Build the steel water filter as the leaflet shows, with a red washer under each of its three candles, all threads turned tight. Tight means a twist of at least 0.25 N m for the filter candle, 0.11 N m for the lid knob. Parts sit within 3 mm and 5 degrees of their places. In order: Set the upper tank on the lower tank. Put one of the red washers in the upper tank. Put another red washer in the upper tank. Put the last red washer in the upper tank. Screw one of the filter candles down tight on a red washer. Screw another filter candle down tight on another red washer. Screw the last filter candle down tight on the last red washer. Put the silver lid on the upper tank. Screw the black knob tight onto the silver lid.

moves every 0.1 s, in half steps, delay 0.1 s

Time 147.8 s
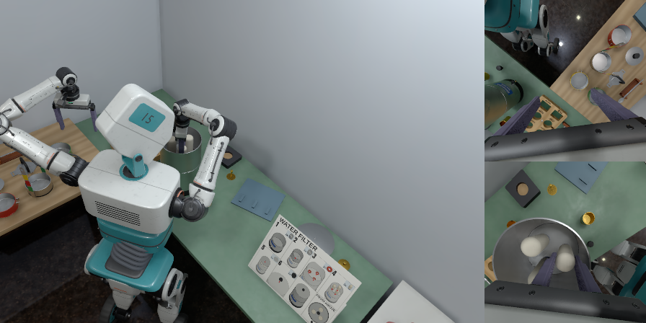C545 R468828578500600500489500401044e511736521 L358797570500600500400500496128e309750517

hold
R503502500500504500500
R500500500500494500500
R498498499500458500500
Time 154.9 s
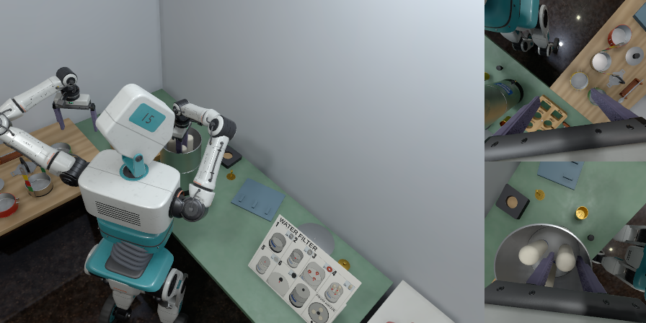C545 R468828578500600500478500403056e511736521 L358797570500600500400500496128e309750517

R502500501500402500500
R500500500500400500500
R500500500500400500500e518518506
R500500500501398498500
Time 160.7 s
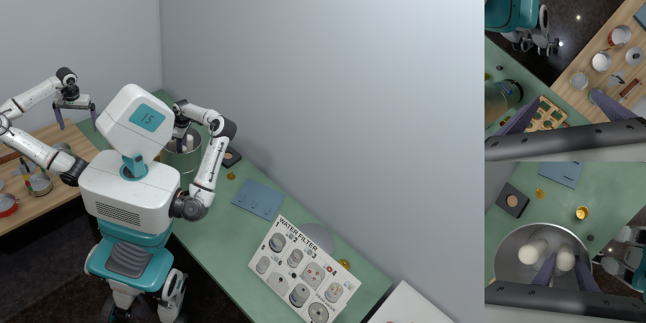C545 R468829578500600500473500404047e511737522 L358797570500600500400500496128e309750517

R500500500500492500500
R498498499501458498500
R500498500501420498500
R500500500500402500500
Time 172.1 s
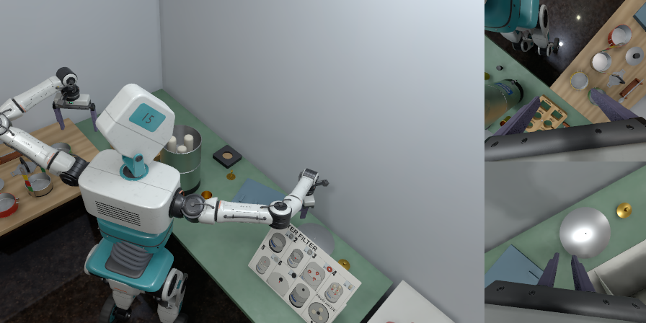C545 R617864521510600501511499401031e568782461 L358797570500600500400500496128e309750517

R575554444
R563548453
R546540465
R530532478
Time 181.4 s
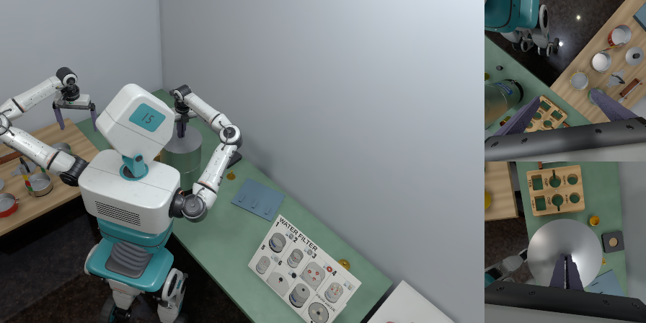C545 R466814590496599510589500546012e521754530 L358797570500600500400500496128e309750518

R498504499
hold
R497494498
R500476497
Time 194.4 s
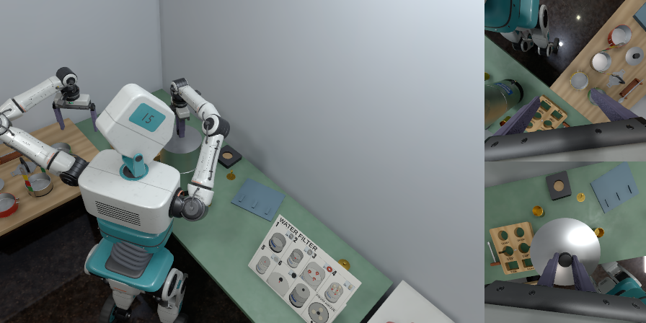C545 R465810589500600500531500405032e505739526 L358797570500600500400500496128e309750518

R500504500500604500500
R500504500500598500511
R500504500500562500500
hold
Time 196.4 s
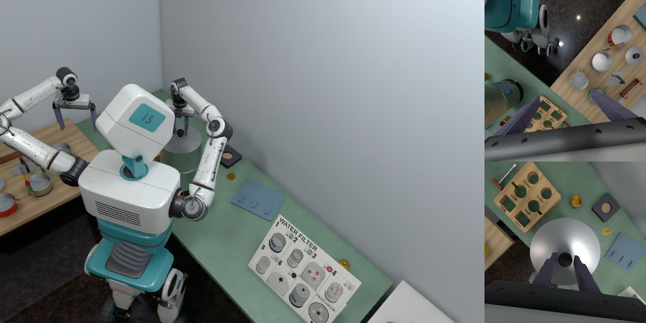C545 R465810589500600500600500497043e509744528 L358797570500600500400500496128e309751518

R500500500500396500500
R500500500498396499500
R500500500498396499500e503510505
R500502500500396500500
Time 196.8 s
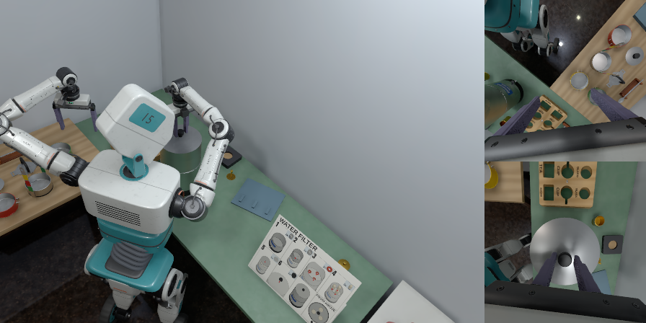C545 R465810589501600500573500568043e511748530 L358797570500600500400500496128e309751518

R500500500500396500500
R500500500500396500500
R499500502499396502500
R500500500498396499500
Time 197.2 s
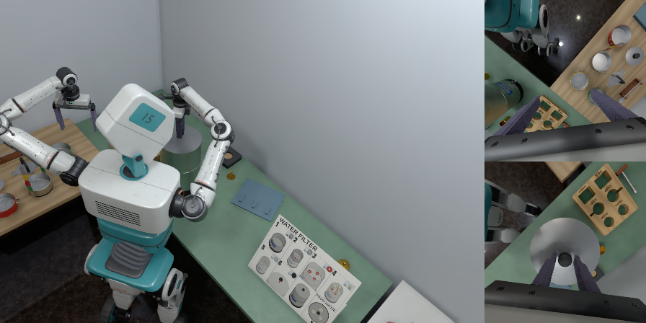C545 R465810589500600501503499600043e512751531 L358797570500600500400500496128e309750518

R500500500500396500500
R500500500500396500500e499506504
R500500500498398499500
R497500500500398500500
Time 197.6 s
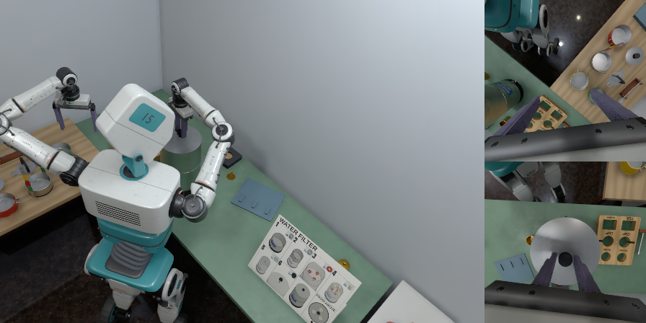C545 R465810590500600500432500573043e513754532 L358797570500600500400500496128e309751518

R499502502500396500500
R503502500498402499500
R500500500500440500500
R498500499500480500500
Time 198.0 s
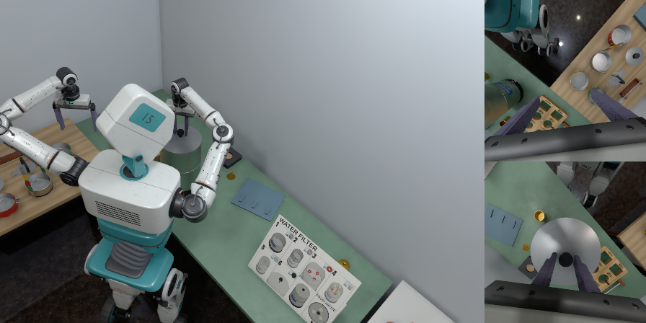C545 R465810589500600500400500510043e513757534 L358797570500600500400500496128e309751518

hold
R500500500500500500483
hold
hold
hold
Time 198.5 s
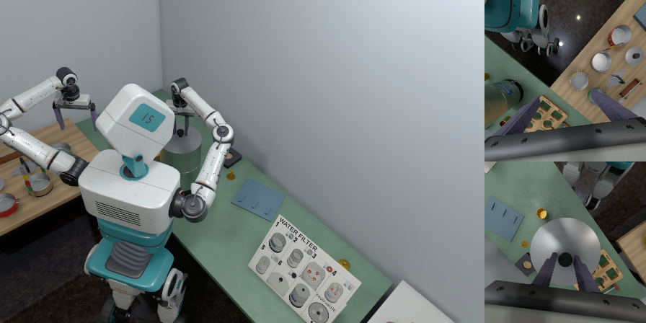C545 R465810589500600500400500506043e513757534 L358797570500600500400500496128e309751518

hold
hold
R500500500500500500492
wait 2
R500502500500506500500
R500504500500518500500
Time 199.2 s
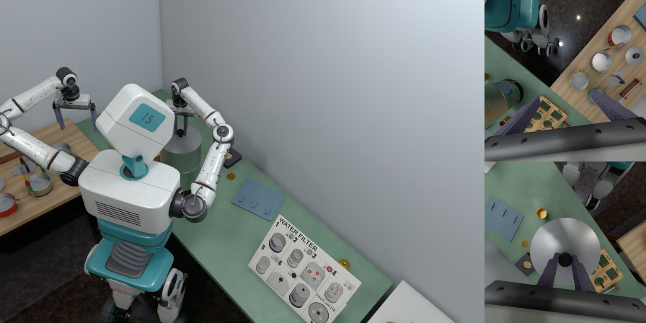C545 R465810589500600500400500507032e513757534 L358797570500600500400500496128e309751518

R500504500500550500500
R500504500500584500500
R500504500500600500500
R500504500500604500500e497484495
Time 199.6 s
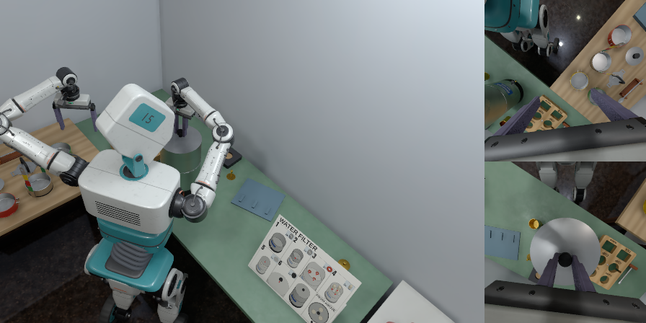C545 R465810589500600500413500550032e513756533 L358797570500600500400500496128e309751518

R500504500500604500500
R500504500500604500500
R499504502500604500500
R499504502500604500500
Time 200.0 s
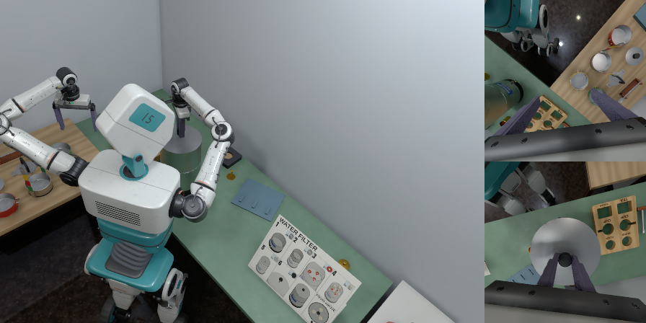C545 R465810589500600500473500596032e513753532 L358797570500600500400500496128e309751518

R499504502500604500500
R499504502501604498500e495480491
R499504502501604498500
R499504502500602500500
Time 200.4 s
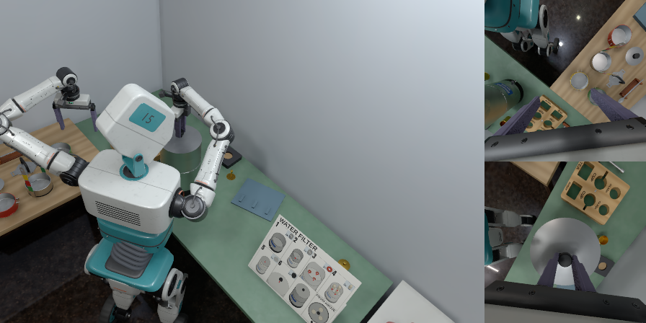C545 R465810589500600500549500587032e512750531 L358797570500600500400500496128e309750518

R499504502501602498500
R500504503501604498500
R500504503503604500500
R502504501501604498500e489478489
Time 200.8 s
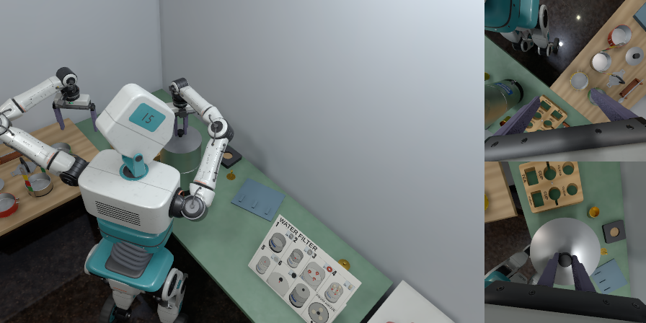C545 R465810589500600500596500528032e510747530 L358797570500600500400500496128e309750518

R500504500501604498500
R500504500501602498500
R502504501501602498500
R502504501500604500500
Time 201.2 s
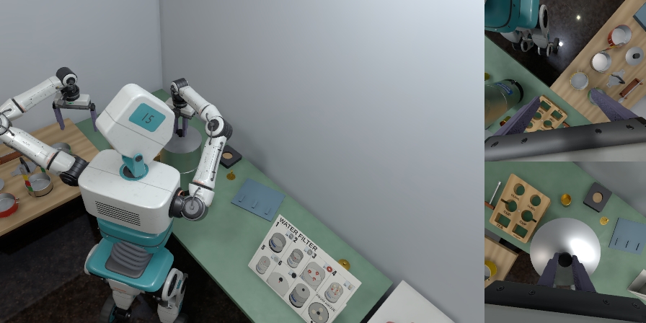C545 R465810589500600500588500453032e508743528 L358797570500600500400500496128e309751518

R502504501500604500500
R500504500498602499500
R501504498500602500500e479478488
R501504498500604500500
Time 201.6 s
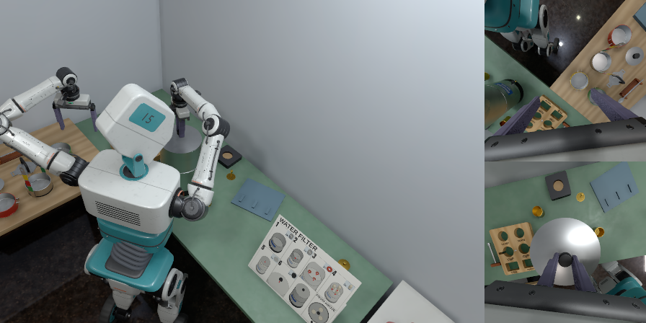C545 R465810590500600500530500405032e505740526 L358797570500600500400500496128e309750518

R500504500498604499500
R500504500498596499511
R500504500500560500500
hold
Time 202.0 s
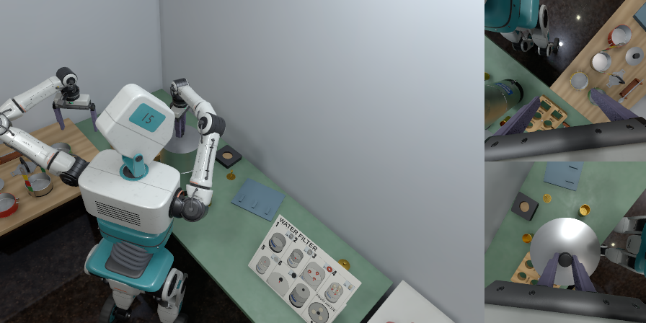C545 R465810590500600500460500408032e501736524 L358797570500600500400500496128e309751518

hold
R500502500498492499500
R500498500500456500500
R500498500500418500500
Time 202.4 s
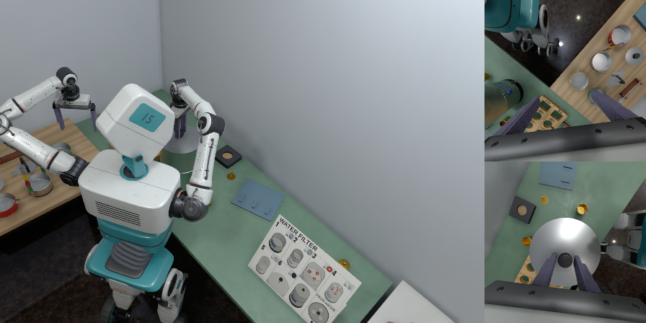C545 R465811589500600499462500407043e500736524 L358797570500600500400500496128e309751518

R503498500500400500500
R500500500500396500500
R500498500500396500500
R500498500500396500500
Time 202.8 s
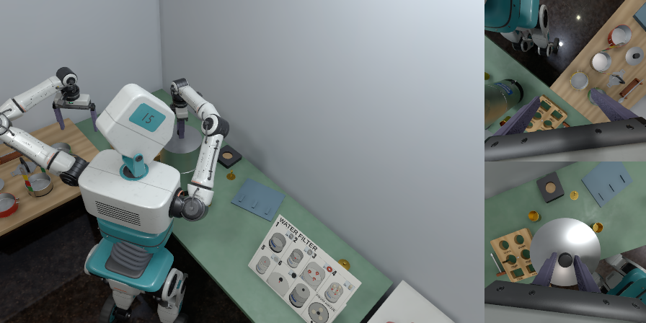C545 R465810589500600500535500406043e504739526 L358797570500600500400500496128e309751518

R500498500500396500500
R500500500500396500500e509512507
R500502500500396500500
R500500500500396500500
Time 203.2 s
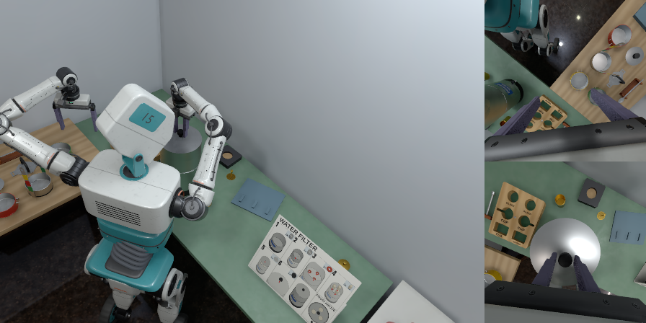C545 R465810589501600500591500459043e508743528 L358797570500600500400500496128e309751518

R500500500500398500500
R500500500500398500500
R500502500498396499500
R500500500498396499500
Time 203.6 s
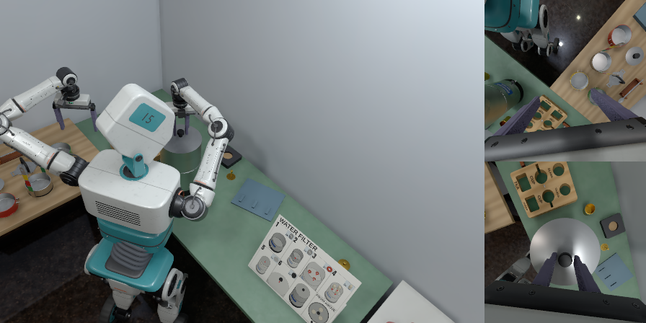C545 R465810589501600500594499535043e510747529 L358797570500600500400500496128e309751518

R500500500500396500500e505512507
R500500500499396502500
R498500499499396502500
R500500500500396500500
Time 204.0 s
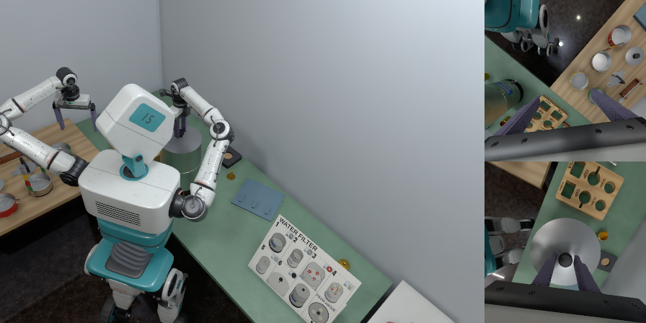C545 R465810589500600500541500591043e511750531 L358797570500600500400500496128e309751518

R500500500500396500500
R500502500498398499500e502512504
R500500500500398500500
R500500500500396500500
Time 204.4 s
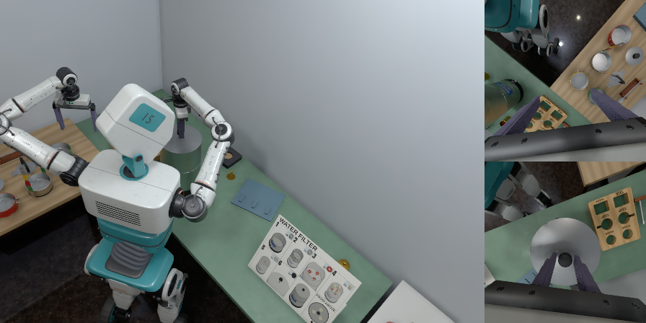C545 R465810589500600500466500594043e513753532 L358797570500600500400500496128e309751518

R500500500500396500500
R499500502498396499500
R500502500498396499500
R500500500500404500500e502504501
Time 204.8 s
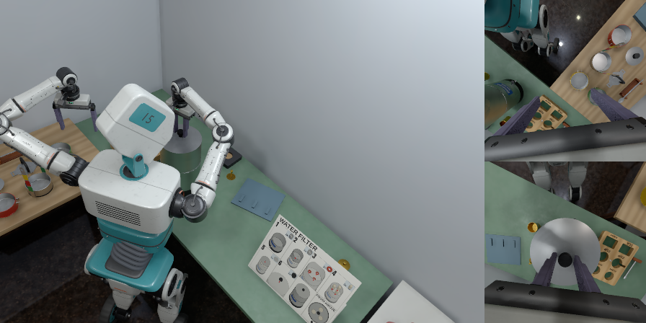C545 R465810590500600500409500542043e513756533 L358797570500600500400500496128e309751518

R501500498500440500500
R500500500500478500500
hold
R500500500500500500483
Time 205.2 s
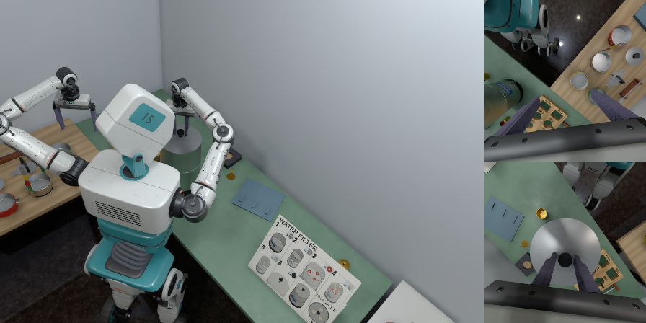C545 R465810589500600500400500506043e513757534 L358797570500600500400500496128e309750518

hold
hold
hold
hold
hold
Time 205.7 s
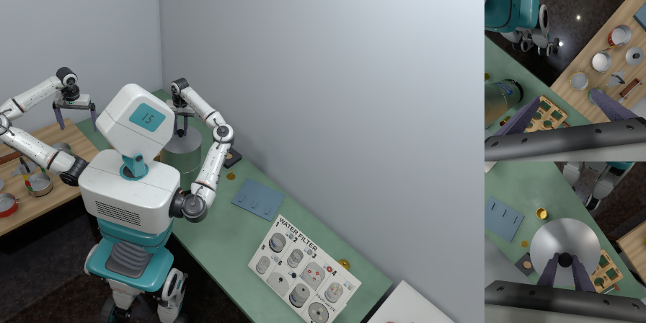C545 R465810589500600500400500506032e513757534 L358797570500600500400500496128e309750518

R500500500500500500492
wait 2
R500502500500506500500
R500504500500518500500
R500504500500552500500
R500504500500584500500
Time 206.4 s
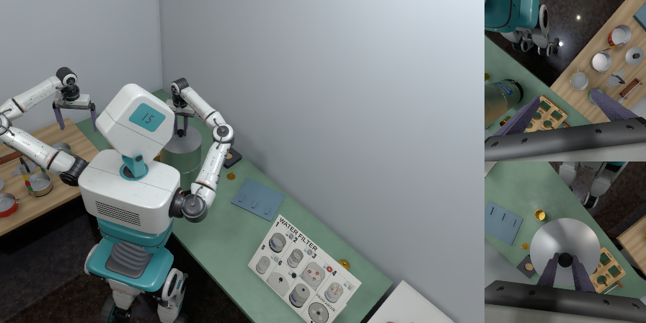C545 R465810589500600500401500517032e513757534 L358797570500600500400500496128e309750518

R500504500500600500500
R500504500500604500500
R500504500500604500500
R500504500500604500500e495482493
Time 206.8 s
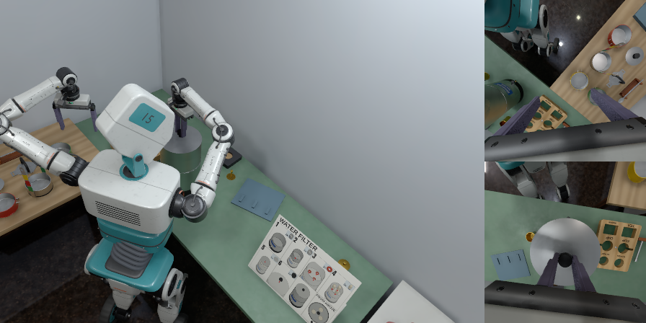C545 R465810589500600500439500579032e513755533 L358797570500600500400500496128e309750518

R500504500500604500500
R500504500501604498500
R500504500501604498500
R500504500500604500500
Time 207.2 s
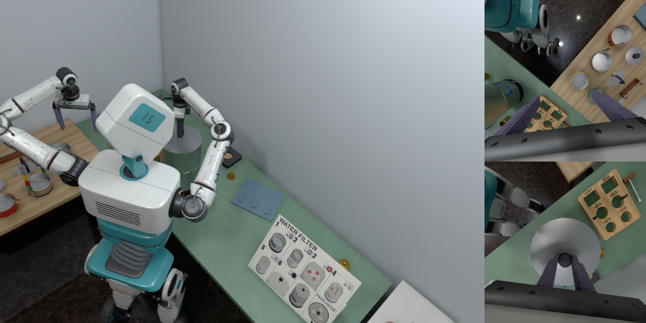C545 R465810589500600500512500599032e512752532 L358797570500600500400500496128e309751518

R500504500502604501500
R500504500501604498500
R500504500501604498500e492480491
R500504500501602498500
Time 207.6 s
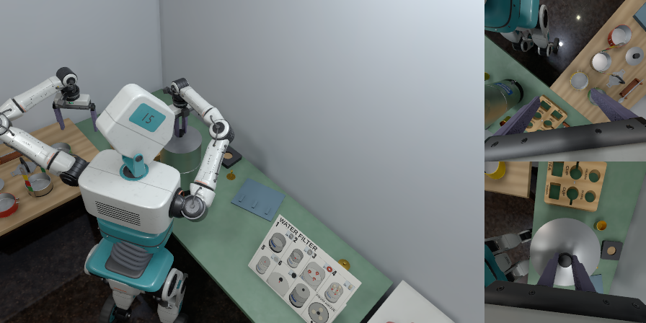C545 R465810590500600500578500562032e511749531 L358797570500600500400500496128e309751518

R500504500501602498500
R500504500501604498500
R500504500501604498500
R500504500501604498500e486480492
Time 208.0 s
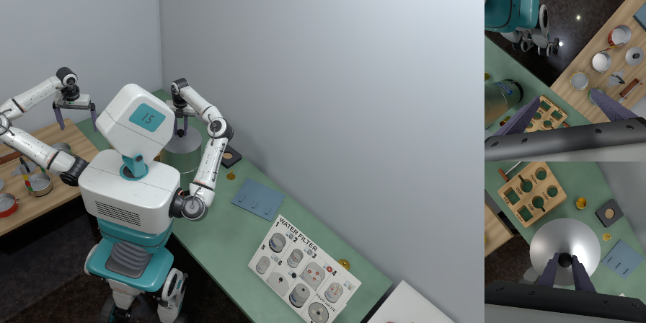C545 R465810590500600500599500490032e510746529 L358797570500600500400500496128e309750518

R500504500500604500500
R498504499500604500500
R498504499498602499500
R498504499500602500500
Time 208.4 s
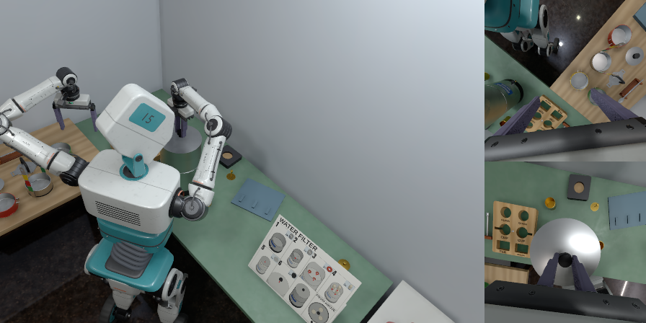C545 R465810589500600500564500423032e507742527 L358797570500600500400500496128e309750518

R500504500500604500500e479480488
R500504500500604500500
R500504500500604500500
R500504500500596500511
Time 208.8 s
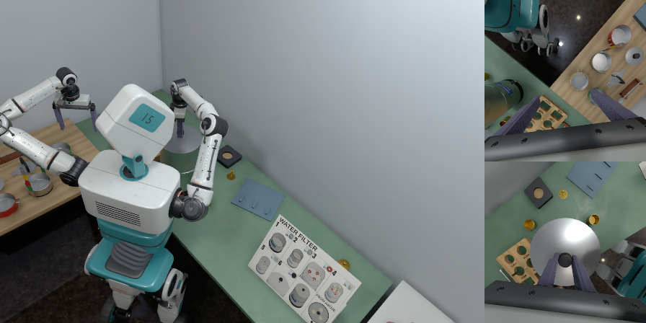C545 R465810589500600500491500400032e503738525 L358797570500600500400500496128e309751518

R500504500498560499500
hold
R500504500500502500500
R500502500500492500500
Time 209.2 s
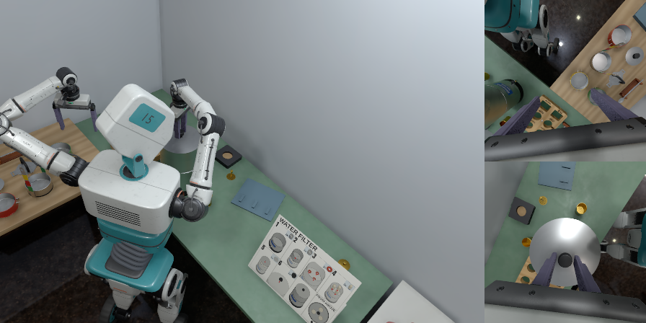C545 R465811589500600499456500410043e501736524 L358797570500600500400500496128e309751518

R500498500500456500500
R499498502500418500500
R502498501500400500500
R500498500500396500500
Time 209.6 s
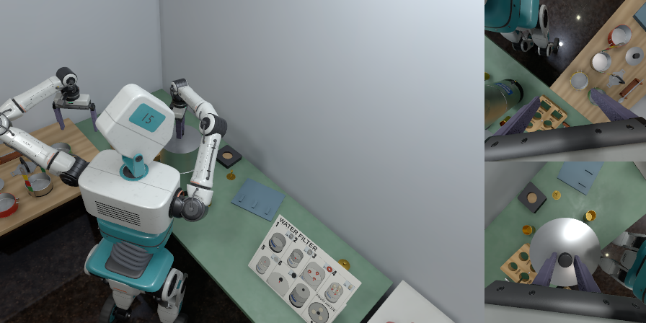C545 R465811589501600500497500400043e502738525 L358797570500600500400500496128e309751518

R500498500500396500500
R500500500500396500500
R500500500500396500500e512512507
R500500500500396500500
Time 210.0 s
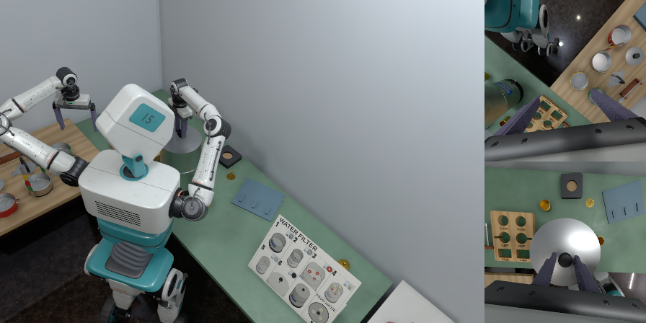C545 R465810589501600500568500427043e507742527 L358797570500600500400500496128e309751518

R500500500500398500500
R500500500500398500500
R500500500500396500500
R500500500498396499500
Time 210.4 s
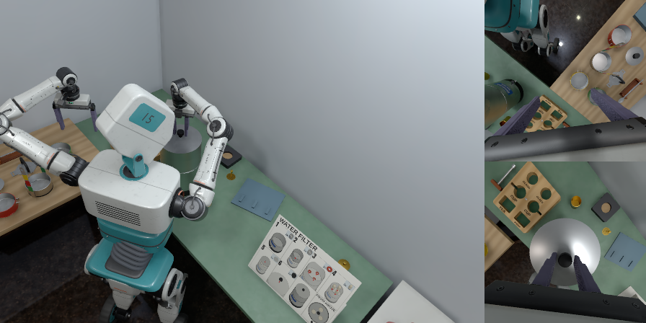C545 R465810589500600501600500496043e509745529 L358797570500600500400500496128e309751518

R500502500498396499500e505514507
R500500500500396500500
R500500500499396502500
R500500500499396502500
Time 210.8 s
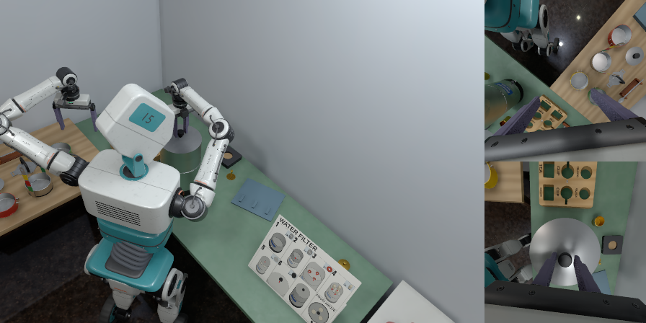C545 R465810589501600500573499568043e511748530 L358797570500600500400500496128e309751518

R500500500500396500500
R500500500500396500500
R500502500498398499500e499510504
R500500500500398500500
